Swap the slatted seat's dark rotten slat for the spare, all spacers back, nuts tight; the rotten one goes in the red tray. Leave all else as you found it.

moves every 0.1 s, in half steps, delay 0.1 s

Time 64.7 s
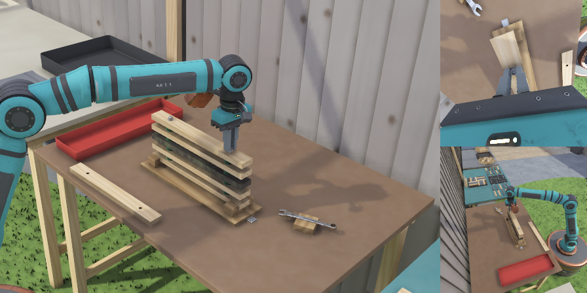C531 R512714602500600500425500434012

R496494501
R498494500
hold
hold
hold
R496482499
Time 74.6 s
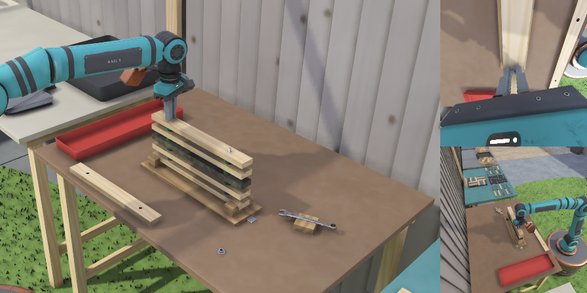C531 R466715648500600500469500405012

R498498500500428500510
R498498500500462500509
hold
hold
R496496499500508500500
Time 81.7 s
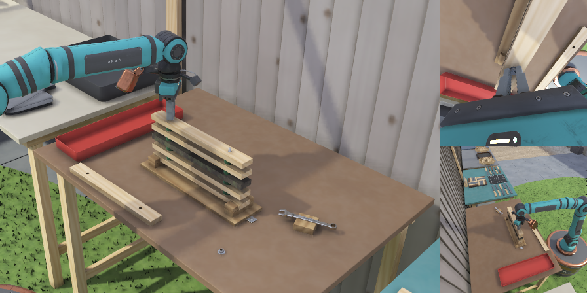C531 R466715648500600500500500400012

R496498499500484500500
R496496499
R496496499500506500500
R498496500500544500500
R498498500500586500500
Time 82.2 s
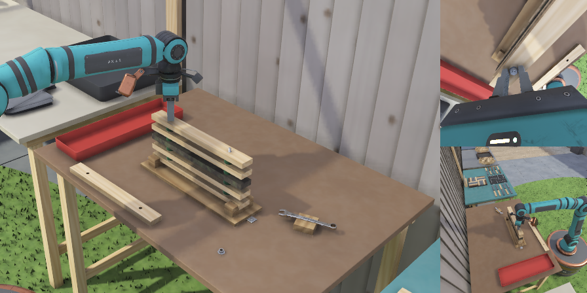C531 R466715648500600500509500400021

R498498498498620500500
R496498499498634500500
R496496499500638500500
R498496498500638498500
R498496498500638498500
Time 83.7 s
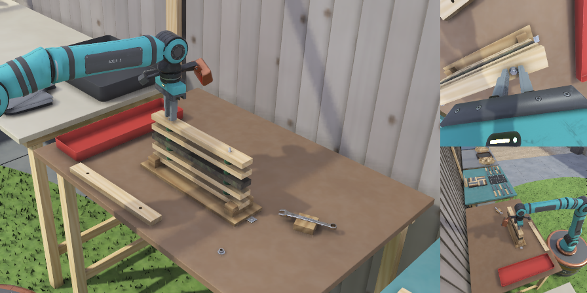C531 R466715648500600500452500588021

R498496498500638500500
R498496498498636500500
R498496500498636500500
R498498500498636500500
R498498500498638498500
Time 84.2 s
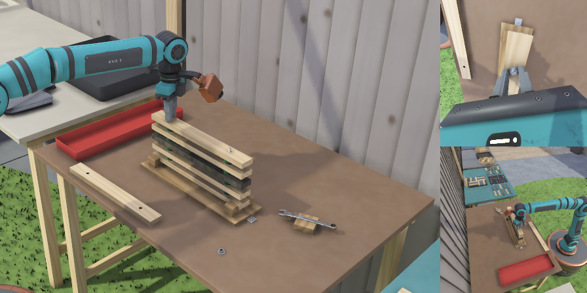C531 R466715648499600500547500588021

R496498499498638498500
R496496499500638500500
R496496501500638500500
R498496500500632500500
R498498500498604500500
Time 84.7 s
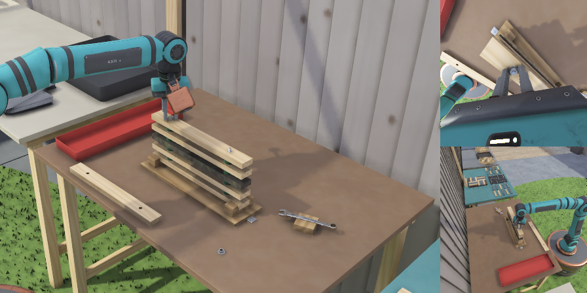C531 R466715648500600501600500509021

R498498498500570500500
R498498498500536500500
hold
hold
R498498500500500500486
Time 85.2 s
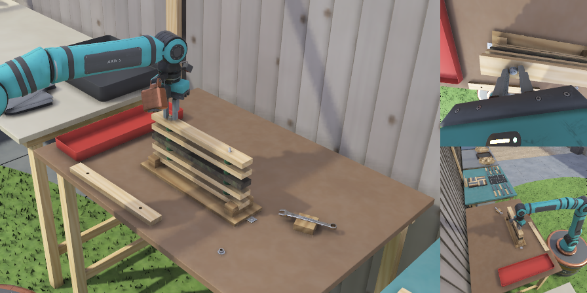C531 R466715648500600500591500459021

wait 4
R498496498500500500500
hold
hold
R498496498500456500500
R498496498500412500500
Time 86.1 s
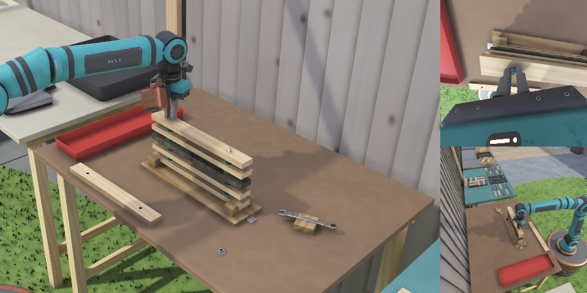C531 R466715648500600500591500460012

R498496498500378500500
R498496498500366500500
R498496498500364500500
R498496498500362500500
R498496498502364498500
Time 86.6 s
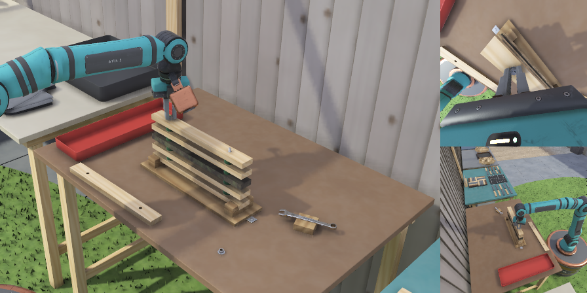C531 R466715648499600500594501535012

R498496500502362498500
R498496500502362500500
R498496500502362500500
R498496500502364500500
R498496500502364500500
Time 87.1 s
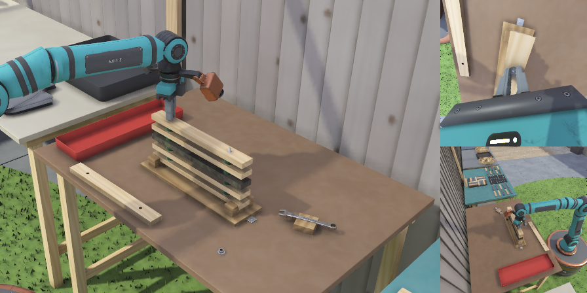C531 R466715648499600499523501597012

R498496500502362500500
R498496500502362500500
R498496500502362500500
R498496500502362500500
R498496500502362502500
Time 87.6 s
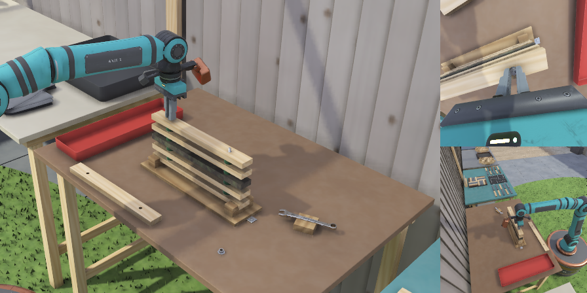C531 R466715648500600499431501573012

R498496500502362502500
R498496500502364502500
R498496500502364500500
R498496500500364500500
R498496500500362500500
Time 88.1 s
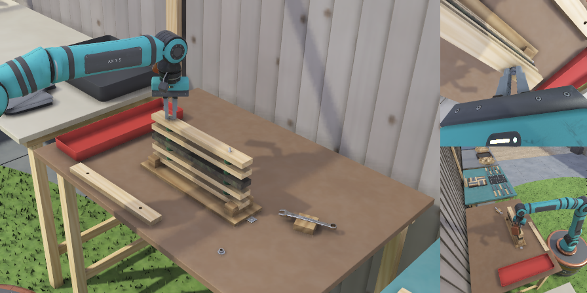C531 R466715648500600500404500473012

R498496500500362500500
R498496500500362500500
R498496500500362500500
R498496500500368500500
R498496500500396500500
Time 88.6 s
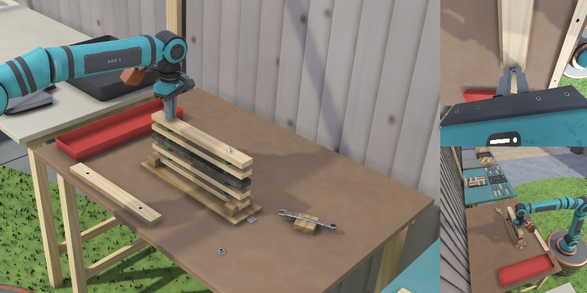C531 R466715648500600500470500405012

R498496500500430500510
R498496500500464500509
R498498500500484500500
R496498499
R496498499500506500500
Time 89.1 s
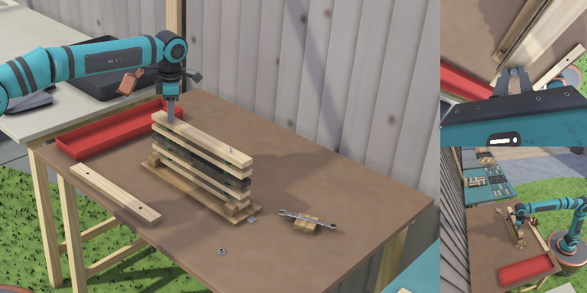C531 R467715648500600500510500401021

R496496499500544500500
R498496498500586500500
R498498500500620500500
R498498500500634500500
R498498500500638500500
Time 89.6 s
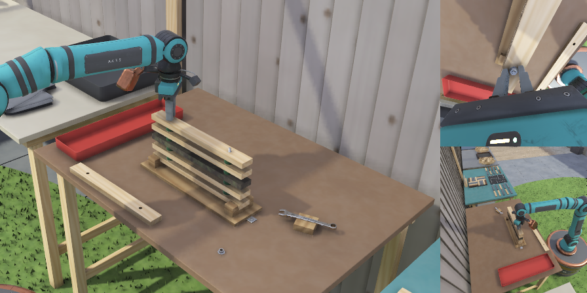C531 R466715648500600500473500404021

R496496499500638500500
R496496499500638500500
R496498499500636500500
R498498498500636498500
R498498498500638498500
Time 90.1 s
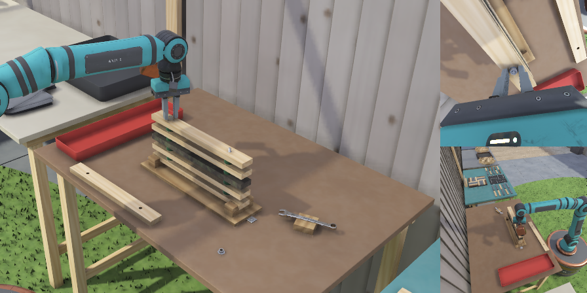C531 R466715648499600500402499479021

R498496500500638498500
R496496501500638500500
R498498500500638500500
R498498498500638500500
R498498498500636498500
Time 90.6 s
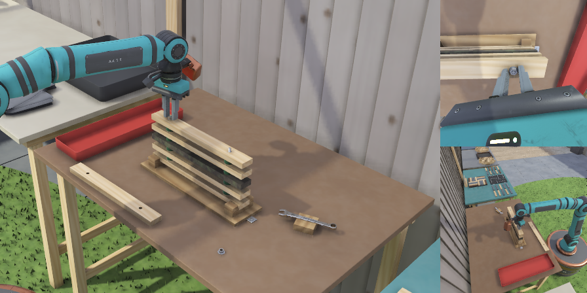C531 R466715648499600500422499563021

R496496499500636498500
R496496501500636498500
R496496501498638500500
R498498500498638500500
R498498500498638500500
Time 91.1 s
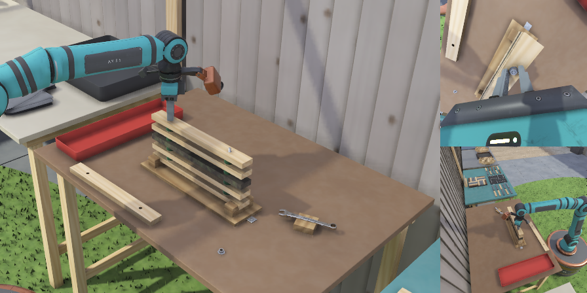C531 R466715648500600501509500600021

R498498498498638498500
R498496498500638498500
R498496498500638500500
R498496500500636500500
R496498501500636500500
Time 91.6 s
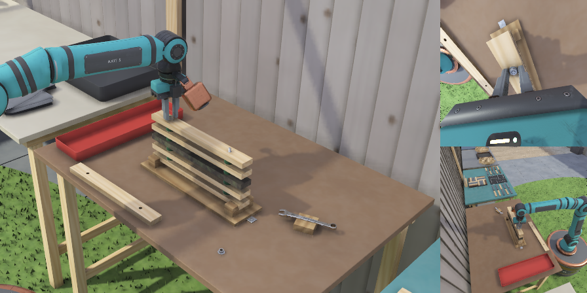C531 R466715648500600500588499547021

R496498501498632500500
R496498499500604500500
R498496498500572502500
R498498498500536502500
hold
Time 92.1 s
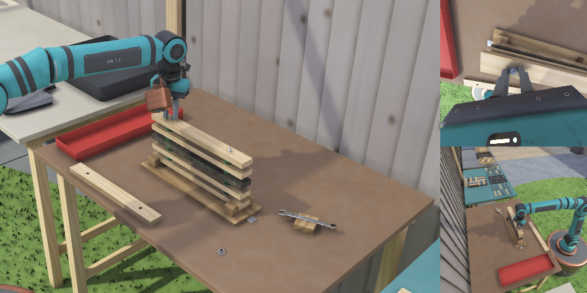C531 R466715648501600500594500466021

R498498500500504500500
R498496500500500500486
hold
hold
hold
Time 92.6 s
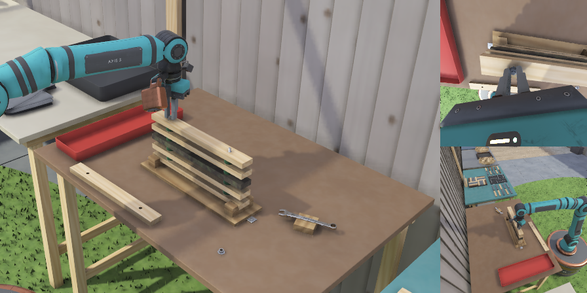C531 R466715648500600500591500459012

hold
hold
R498498498500456498500
R498498498500412498500
R498498498500378500500
R498498498500368500500
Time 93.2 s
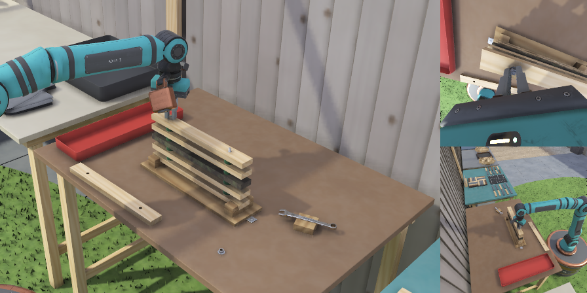C531 R466715648500600500599500487012

R498498498500364500500
R498498498502362498500
R498498498502362498500
R498498498502362500500
R498498500502362500500
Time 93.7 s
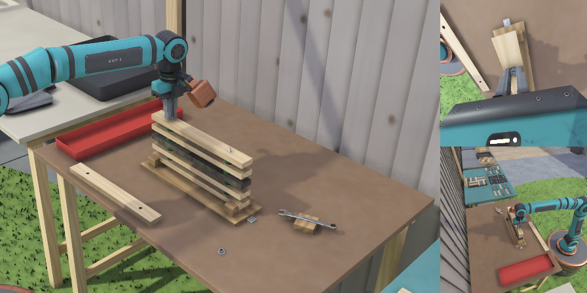C531 R466715648499600500566501575012

R498498500502362500500
R498498500502364500500
R498498500502364500500
R498498500502362500500
R498498500502362500500
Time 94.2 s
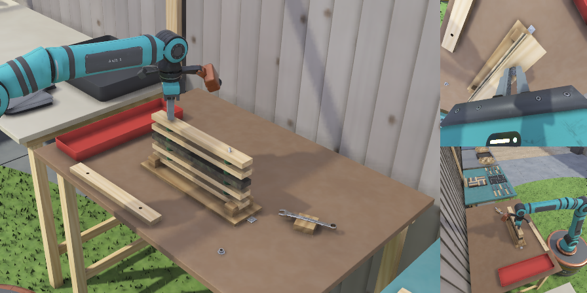C531 R466715648500600499474501597012

R498498500502362500500
R498498500502364500500
R498498500502362502500
R498498500502362502500
R498498500502362502500
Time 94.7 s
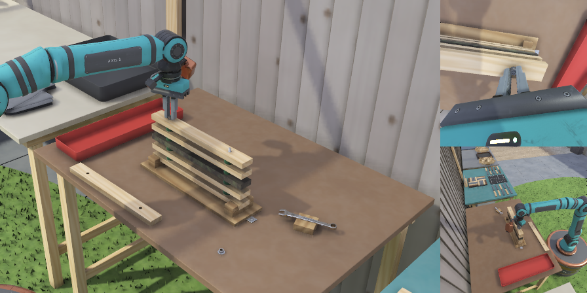C531 R466714648500600499405500531012

R498498500502364500500
R498498500500364500500
R498498500500362500500
R498498500500362500500
R498498500500362500500
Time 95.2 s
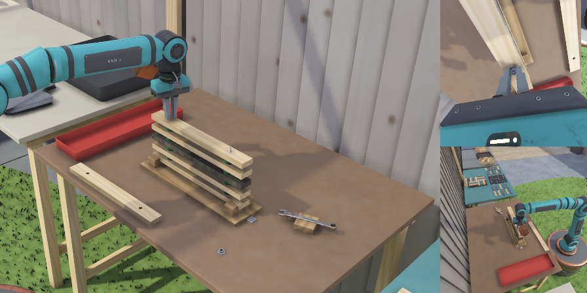C531 R466714648500600500422500438012

R498498500500362500500
R498498500500368500500
R498498500500396500500
R498498500500430500510
R498498500500464500509
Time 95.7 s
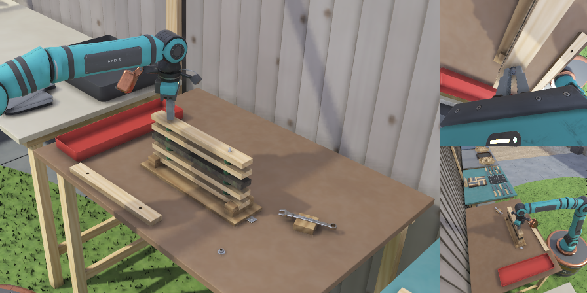C531 R466714648500600500500500400012

R498498500500484500500
R496496499
R496496499500506500500
R496496499500544500500
R498498498500588500500
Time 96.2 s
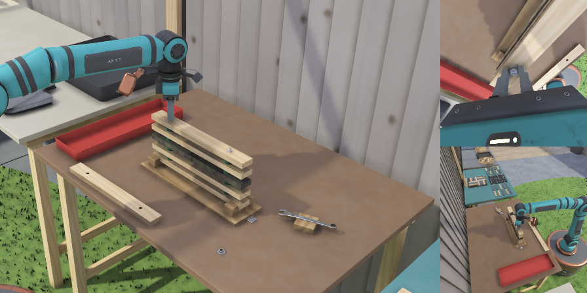C531 R466714648500600500509500400021

R498498498500620500500
R498498498500634500500
R496496501500636500500
R496496501500638500500
R496496501500638500500
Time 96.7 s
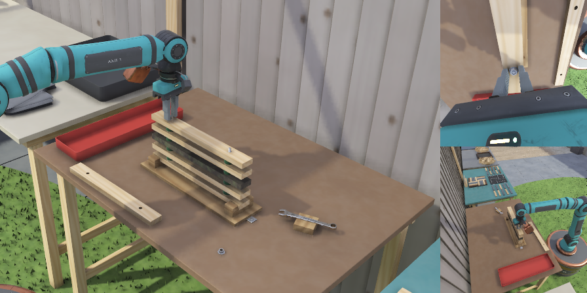C531 R466714648500600500431500428021

R498498498500638500500
R498498498500636498500
R498498498500636498500
R496496501500638498500
R496496501500638500500
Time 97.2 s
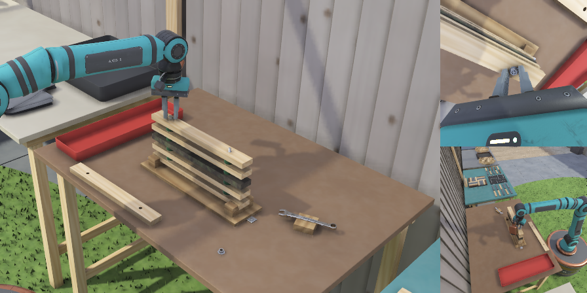C531 R466715648500600500402500518021

R498496500500638500500
R498498498500638498500
R498498498500638498500
R496498499500636498500
R496496501500636500500
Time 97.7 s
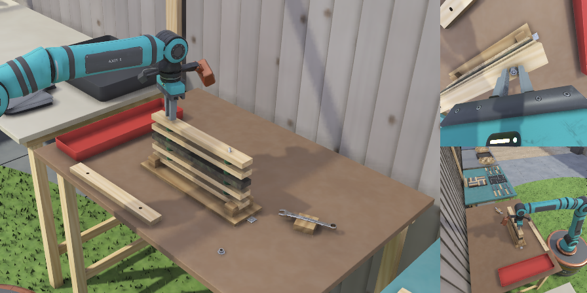C531 R466714648500600500461500592021

R498496500500636500500
R498496500498638500500
R498498498498638500500
R498498498498638500500
R498498498498638500500
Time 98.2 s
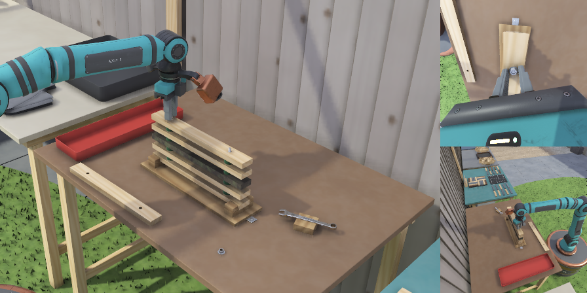C531 R466714648499600500555500583021

R498496500498638500500
R498498500498638500500
R496498501500636500500
R496498499500632500500
R496496499500604500500
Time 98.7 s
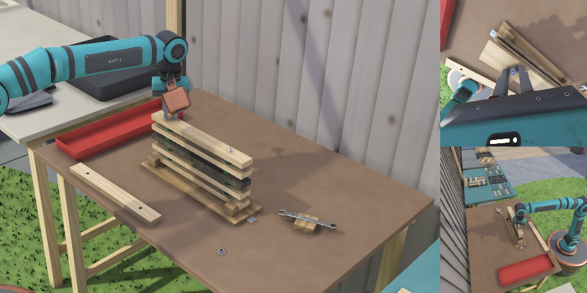C531 R466715648500600500600500500021

R498496498498570500500
R498498500498536500500
R498498500
hold
R498496498500500500486
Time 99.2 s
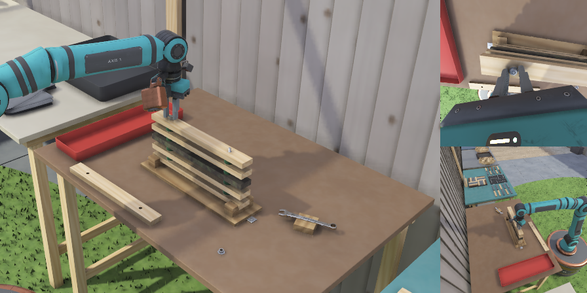C531 R466715648500600500591500459021

hold
hold
hold
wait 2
R498496500502458500500
R498496500502414500500
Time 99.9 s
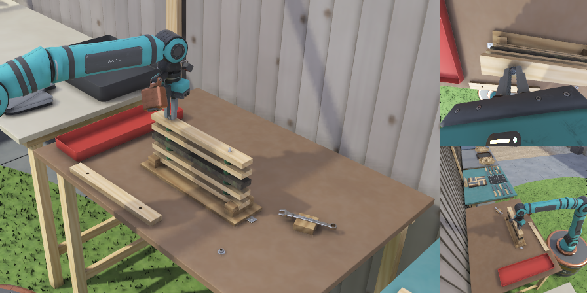C531 R466714648500600500592500460012

R498496500502380500500
R498496498500370498500
R498496498500368498500
R498496498502366498500
R498496498502366498500
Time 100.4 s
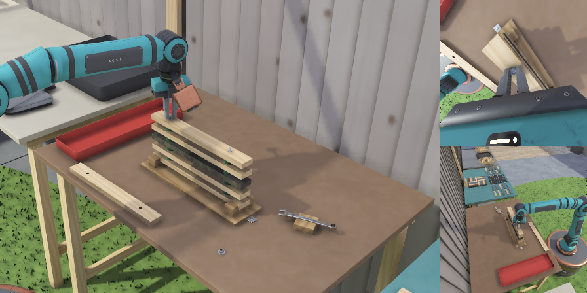C531 R466714648499600500591501542012

R498496500502366498500
R498496500502366498500
R498496500500366500500
R498496500502366500500
R498496500502366500500
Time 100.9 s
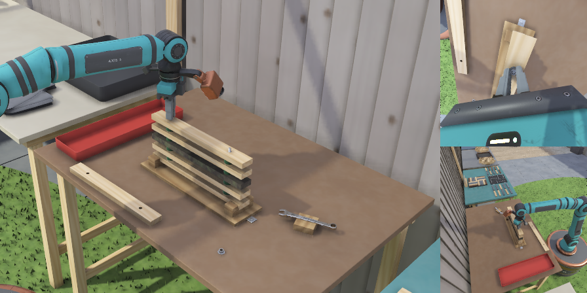C531 R466714648500600499518501598012

R498496500502364500500
R498496500502364500500
R498496500502366500500
R498498500502366500500
R498498500502366500500
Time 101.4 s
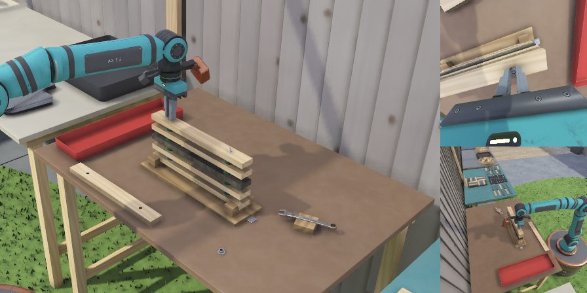C531 R466714648500600499429501570012

R498498500502366502500
R498496500500366502500
R498496500500366502500
R498498500500366500500
R498498500500372500500
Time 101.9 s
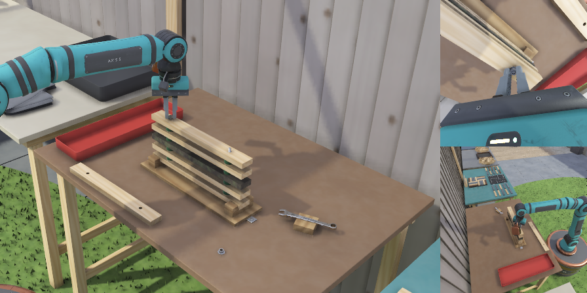C531 R466714648500600499402500482012

R498498500500398500500
R498496498500430502500
R498494498500464502500
R498492498
R496494501500496500500
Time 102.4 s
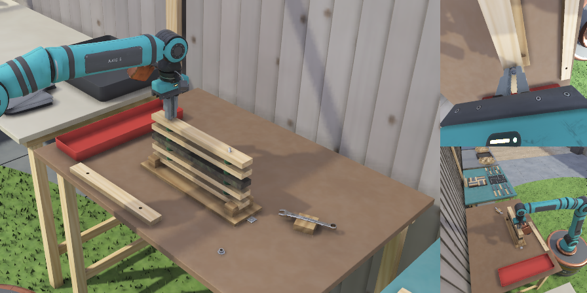C531 R466714648500600500429500430012

hold
R496496501
R498496498
hold
hold
R498480500
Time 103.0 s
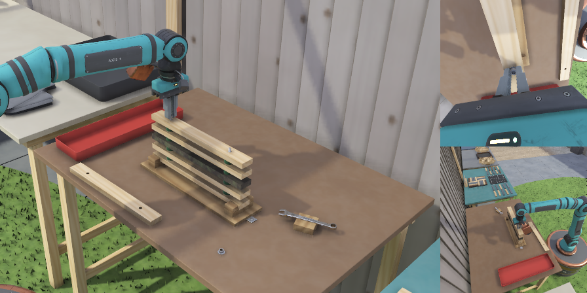C531 R466714648500600500429500429012

R498466502
R504460518
R511468539
R524498569
R533526592
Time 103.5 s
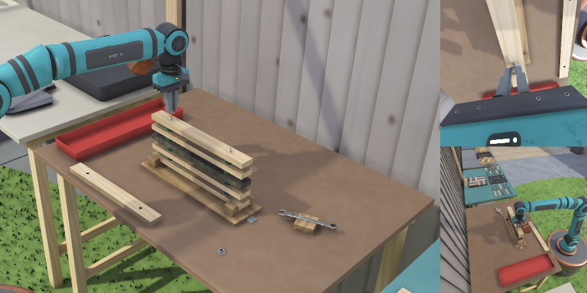C531 R467709651500600500429500430012

R539552608
R542564615
R540570616
R542572613
R540572614
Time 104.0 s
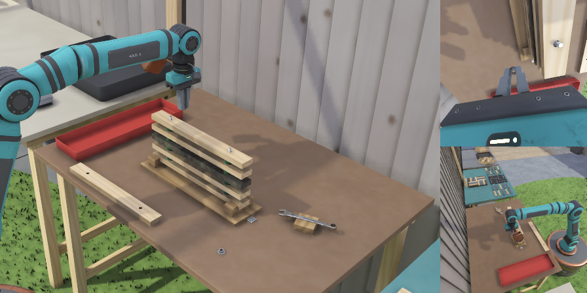C531 R476718672499600499429499430012

R542572613
R540572616
R542574615
R542574613
R542574613
